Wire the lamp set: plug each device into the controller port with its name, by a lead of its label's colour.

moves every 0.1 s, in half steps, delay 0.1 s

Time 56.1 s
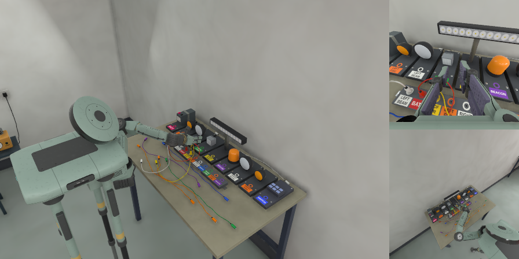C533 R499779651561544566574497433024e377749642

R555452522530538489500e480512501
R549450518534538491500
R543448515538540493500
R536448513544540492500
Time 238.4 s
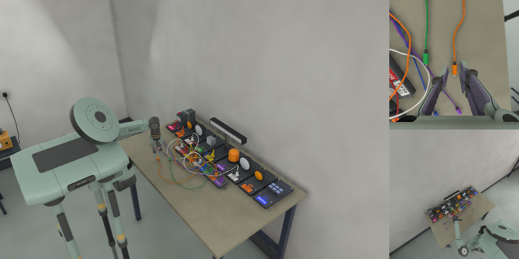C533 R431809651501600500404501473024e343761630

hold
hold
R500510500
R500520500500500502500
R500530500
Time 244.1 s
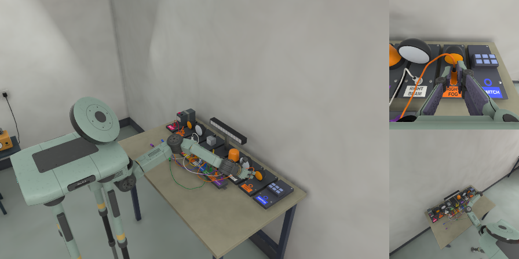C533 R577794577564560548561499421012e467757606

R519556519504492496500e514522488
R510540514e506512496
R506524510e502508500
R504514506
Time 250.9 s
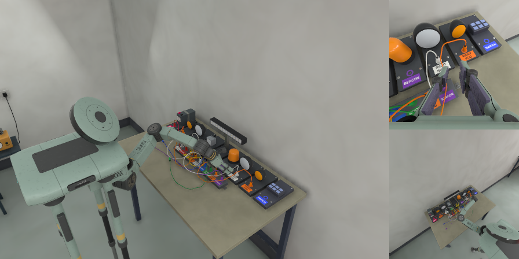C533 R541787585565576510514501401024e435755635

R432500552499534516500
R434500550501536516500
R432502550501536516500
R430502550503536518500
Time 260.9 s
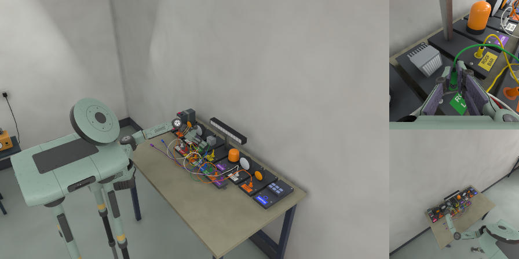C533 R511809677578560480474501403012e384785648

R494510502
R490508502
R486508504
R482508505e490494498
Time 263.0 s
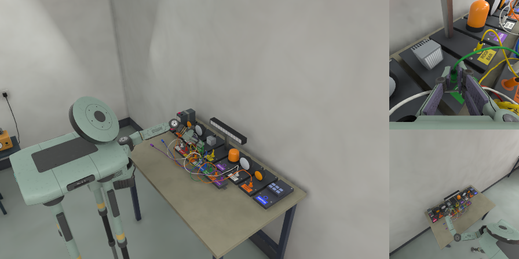C533 R506809678579558480475501403012e380787647

R500528500
R500530500
hold
R502524500
hold
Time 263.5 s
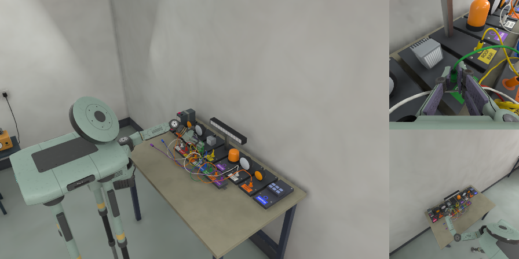C533 R506810678579558480474501403012e380787647

hold
R500516500
R500508500
R500502500
R500498500
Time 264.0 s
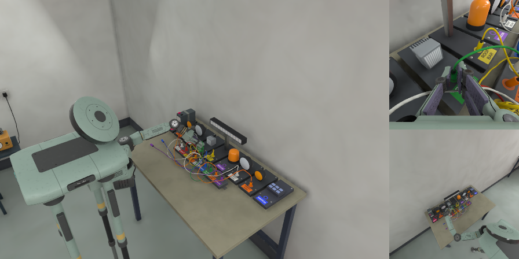C533 R506810678578559480474501403012e380786647

hold
hold
R500496500500500500512
hold
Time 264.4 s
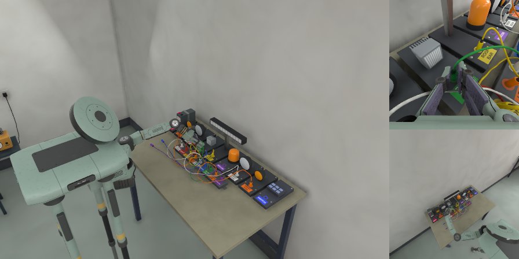C533 R506810678577560480474500403012e380786647

hold
hold
hold
hold
R486490502
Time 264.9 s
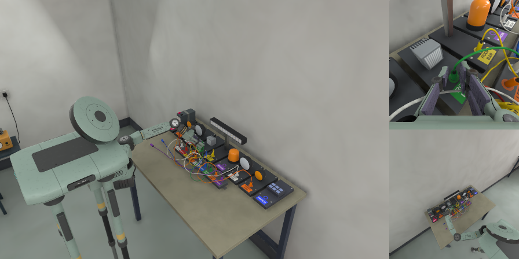C533 R506810678577560480474500403024e380785647

R472474507
R464452509500500502500
R464438509502504508500
R462420511505510516500
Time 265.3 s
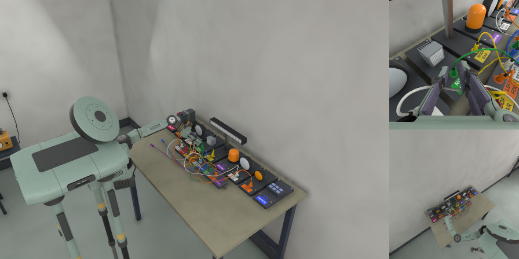C533 R501804680577560480474500403024e377783647

R460410511507516524500
R444416510509518526500
R424434511511520528500
R406460515511520528500
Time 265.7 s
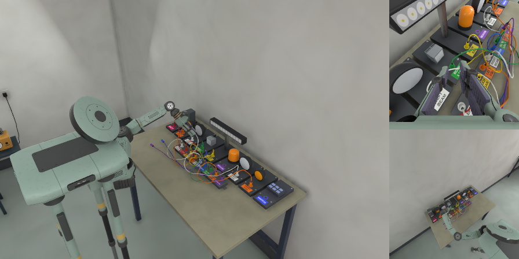C533 R489785682563574476463501407024e381767647

R396482516511520528500
R390502516513520528500
R390510514515520528500
R390518514517520527500
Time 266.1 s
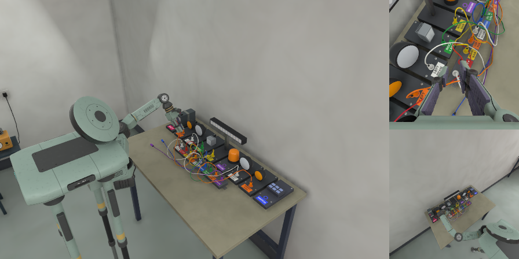C533 R467781686543587476450501413024e377757644

R390522514517520527500
R392528514517518525500
R396534512517518523500e447486478
R398546512519520525500
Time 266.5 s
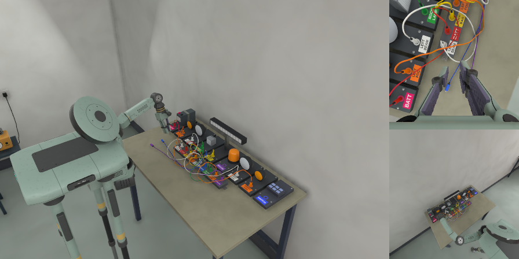C533 R447785688526595482440501420024e368754640

R406554511519520523500
R418562509517518521500
R434566506517514517500
R452560506512510514500
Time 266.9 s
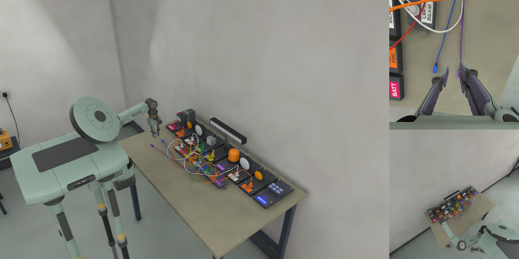C533 R426796690507600493429500430024e355754635

R468550503508508508500
R480536503504504504500
R488522502
R494510500
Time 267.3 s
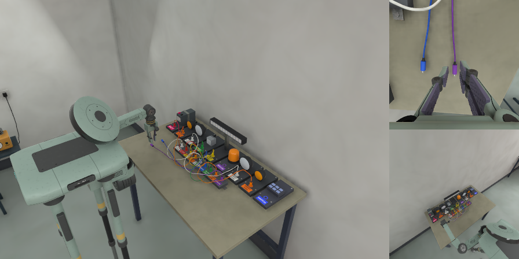C533 R417808691500600500425500434024e349757633

hold
R500500500
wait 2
R500508500
R500520500
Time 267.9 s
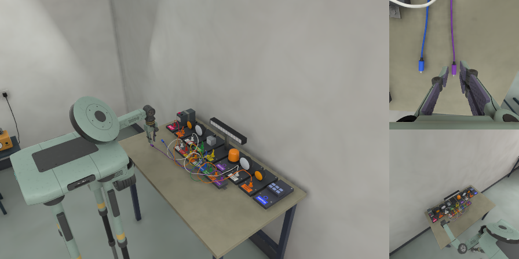C533 R417809692500600500425500434024e349757633

R500530500
R500536500498502500500
R500534500
R500528500500500500500
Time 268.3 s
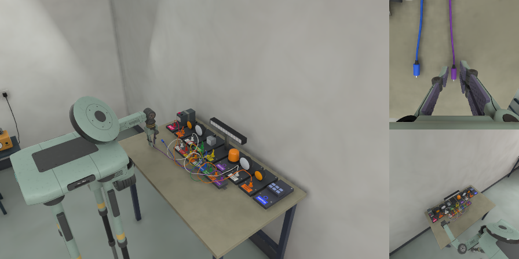C533 R417816691500600499424500435024e348760633

R500518500
R500510500
hold
hold
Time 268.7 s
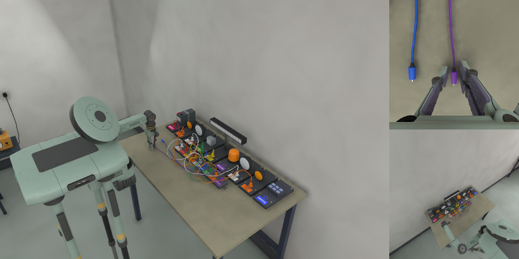C533 R417819692500600500424500435024e348762634

R500500500500500500476
hold
hold
hold
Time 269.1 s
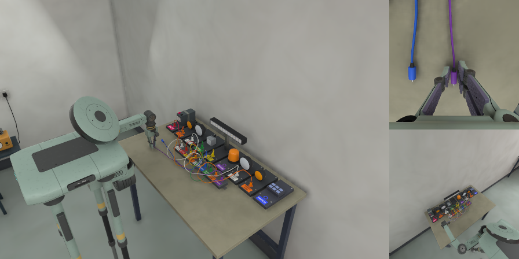C533 R417819692500600500424500435014e348763634

hold
hold
hold
hold
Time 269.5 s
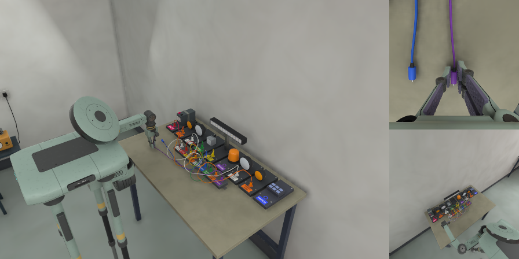C533 R417819692500600500424500435012e348763634

R503492484
R507486464500498500500
R508476446498494498500
R512470432494488496500
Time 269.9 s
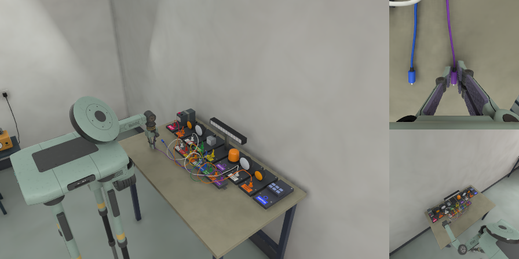C533 R418817686500600500425500434012e346761633

R515466417492480492500
R521464407490474488500
R527462403490470488500
R531464405488470488500
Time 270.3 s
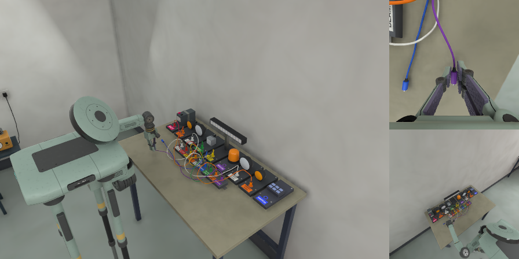C533 R422810668507600495437501423012e340758627

R537468405488470486500
R543470406490470486500e481480477
R547472408492470486500
R553474410494470486500
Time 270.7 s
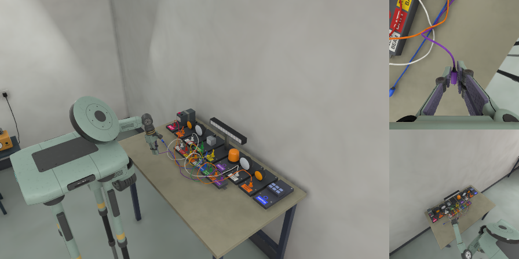C533 R430803647518598492456500410012e335754622

R557478412493470484500
R561478412493470484500
R563480412493472484500
R563480414495472484500e514492510
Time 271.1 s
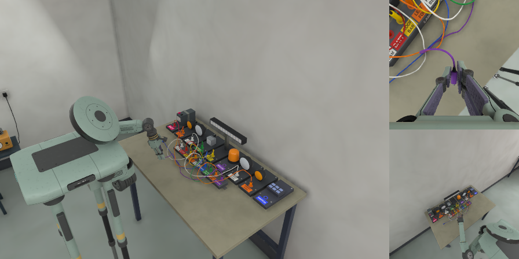C533 R442798628529595494477500403012e335749619

R563480418497470482500e523494515
R569480420497470482500e539498533
R578480431497472484500e564504554
R586478445499472484500e586504563
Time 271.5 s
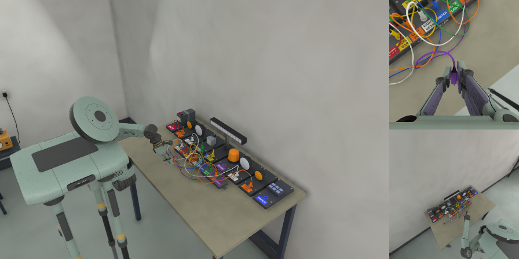C533 R455794612540592499497501400012e341746623

R593478463501472484500e606502562
R599476477501470484500e620504562
R602478496501470484500e622506550
R603478514503470484500e617506536
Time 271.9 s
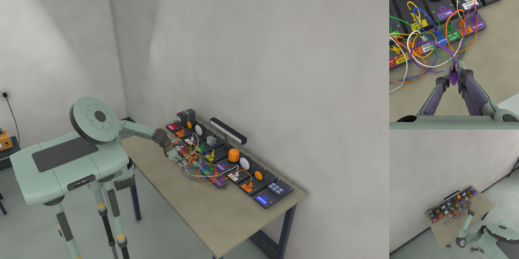C533 R478789603550586511521500402012e364746636

R601480527505470484500e609506524
R601480535507470484500e609512518
R597480539508470486500e600504509
R601480541508468486500e606508502
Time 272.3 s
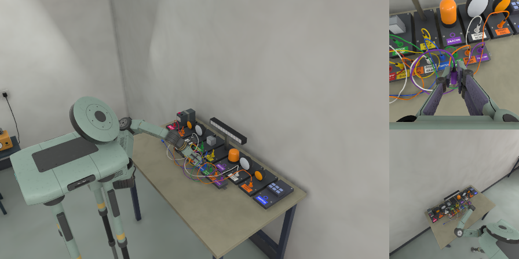C533 R497785607555580523539500408012e389748642

R599484539510470486500e602502492
R597490539512470486500e600508489
R596498543512470488500e600520487
R594512545512470488500e593520481
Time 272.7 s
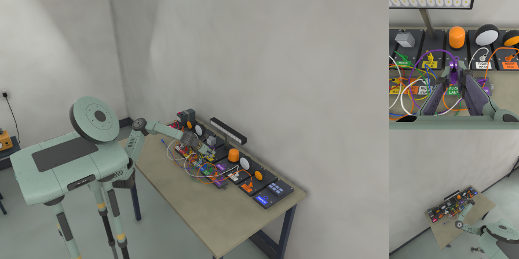C533 R522781616555572542561500421012e411749641

R586534547512470488500e583514475
R576554545512472490500
R555568542512474492500
R539576539510478494500
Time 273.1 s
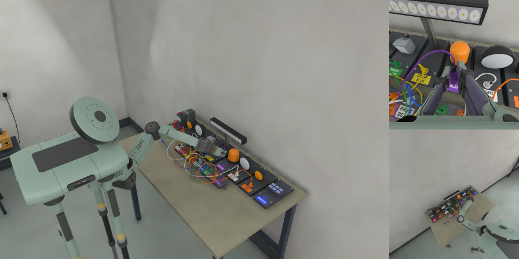C533 R540790625549564559577500436012e430753636

R523568529508486496500
R511556524504492498500
R505542518
R504526512
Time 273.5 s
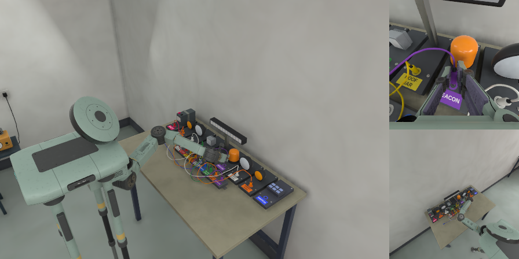C533 R545803630545560566582500443012e438760634

R502514506
hold
hold
hold
hold
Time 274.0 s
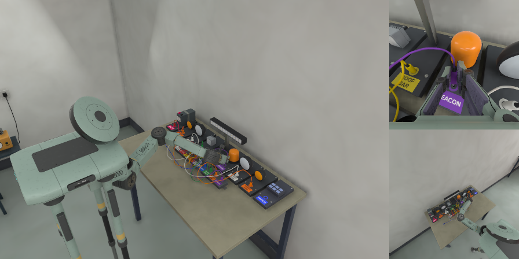C533 R545806631545560566582500443012e439762635

R500506502
R500514504
R500516504
R500514502
R500512500
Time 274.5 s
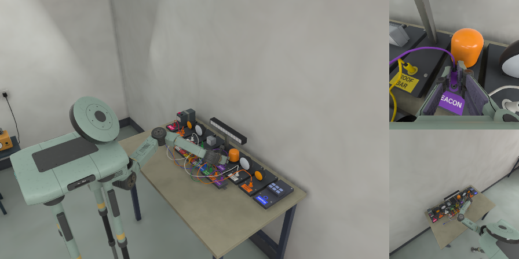C533 R545808631545560566582500443012e439763635

R498510498
R498508496
R496508496500500500500
R494506492
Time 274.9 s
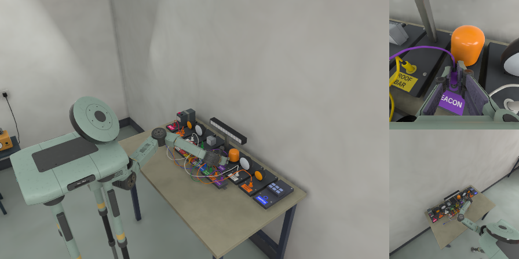C533 R545809631545560566582500443012e439764635

R492506490
R490506486
R487506482
R487508482
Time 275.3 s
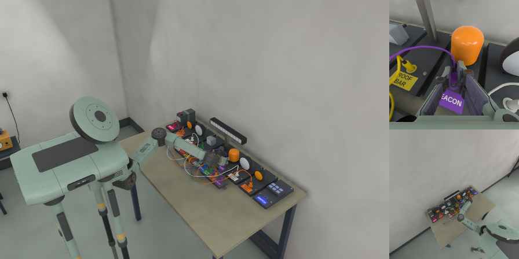C533 R544809630546558567582499443012e439764635

R488510486
R492510490
R494510494
hold
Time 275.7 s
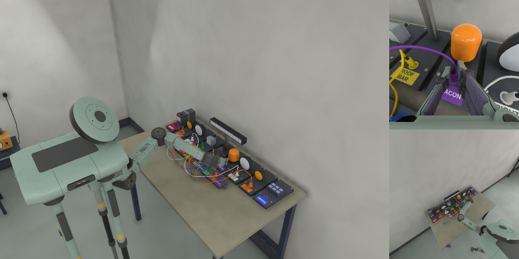C533 R543809628546559567582499443012e438763635

hold
hold
R498518498
R498524500
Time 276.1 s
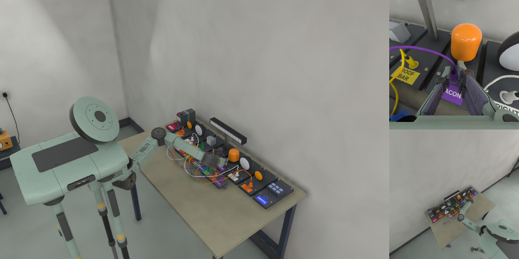C533 R543809628546559567582500443012e438763635

R498528502
R498532502
R498532500
hold
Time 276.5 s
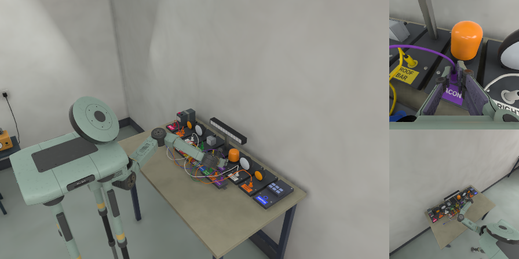C533 R543810628547558567582499443012e438764635

hold
R500516502
R500508502
R500502502
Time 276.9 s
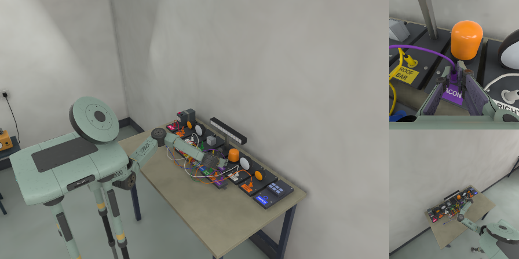C533 R543810628546559566582499443012e439764635

R498496502
hold
hold
R500500500500500500500
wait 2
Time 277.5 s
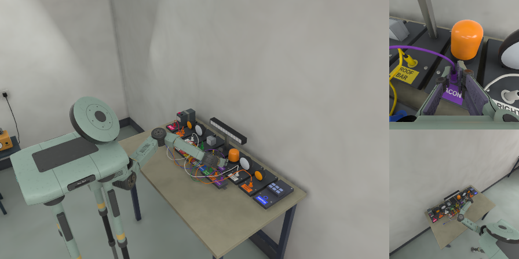C533 R543810628546560566582500443012e438764635

hold
R500500500500500500512
hold
hold
hold
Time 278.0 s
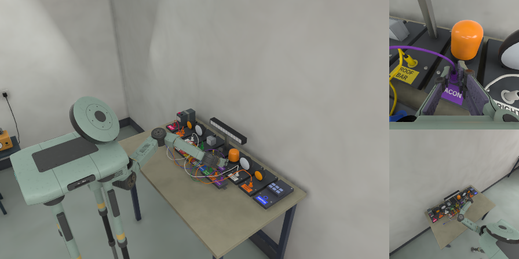C533 R543810628546560566582499443019e438764635

hold
hold
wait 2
R492486488502500500500
R483468479
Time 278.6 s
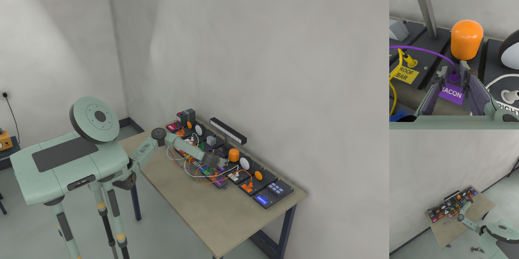C533 R543810628546560566582500443024e438764635

R479448471500504502500
R477434471496508504500
R477422471492518506500
R477416477490528508500
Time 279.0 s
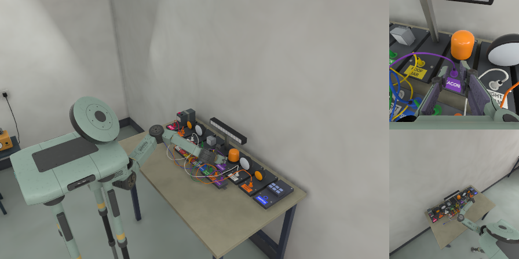C533 R538800622547561564580500441024e436758635

R468422495488534510500
R452430512488536512500
R439452532490534512500
R434472548490534512500
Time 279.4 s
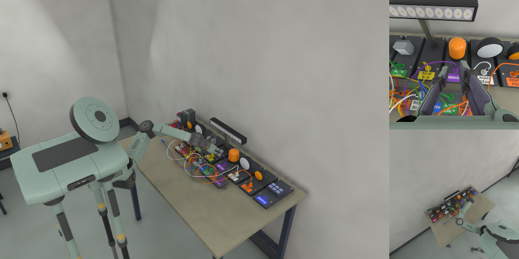C533 R529781621556570544562501421024e421752640

R432488560490534514500
R432496562492534514500
R432502562492536514500
R434506562494534514500
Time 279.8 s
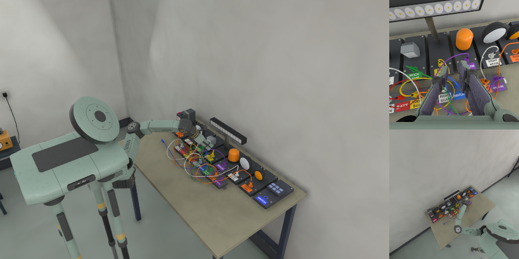C533 R514779633557578525539501408024e400758646

R434508562495534516500
R434510564497534516500
R436508562499534516500
R436508560499534516500e476524501
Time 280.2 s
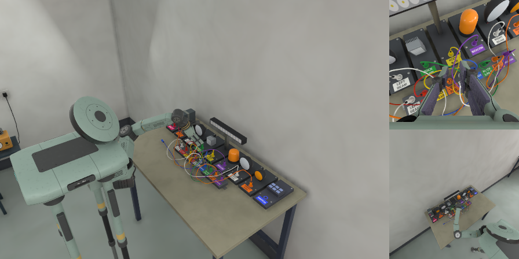C533 R500780647552585508514500401024e387766647

R434508560501536516500
R436510560501534516500
R436508558503534518500
R434508560505534518500
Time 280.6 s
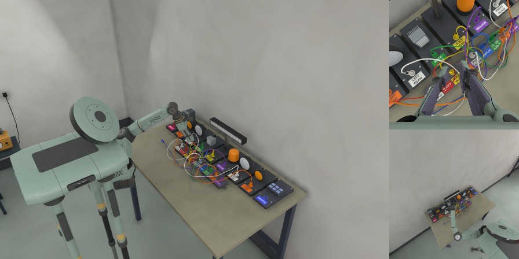C533 R485782660542591495488500401024e382769647

R436508558505534516500
R434508558505534516500e486468492
R434508558507534516500e482442487
R434508558509534516500e483440485
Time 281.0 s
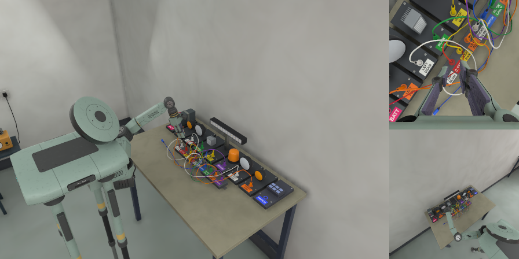C533 R471784673529595488462500407024e380766646

R434510558508534514500e492456488
R434514558510534514500e496478494
R436520556510534514500e496482494
R438526554510534514500e492482492
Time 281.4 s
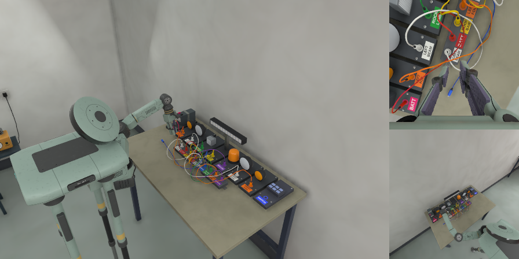C533 R458786685517598488442501418024e377757644

R438534554512534512500e488494496
R442544550512534512500
R447554544512534510500
R457558537512530508500
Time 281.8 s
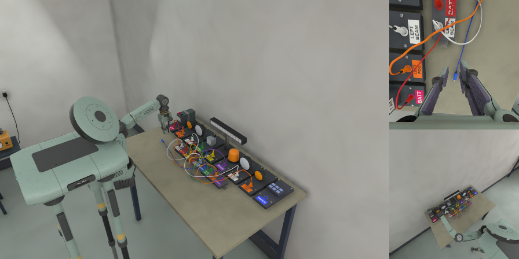C533 R444793696506600493423500436024e375756643

R467554529510522506500
R473548521506514504500
R482536513
R490524508
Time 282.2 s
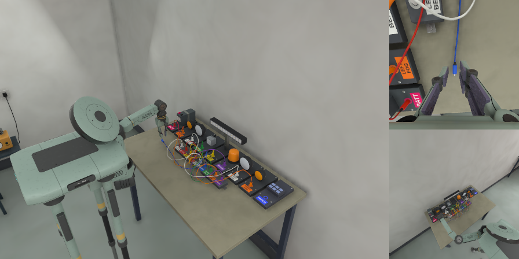C533 R436806703501600499413501451024e370761643

R496512504
hold
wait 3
R500508500500500502500
R502520500
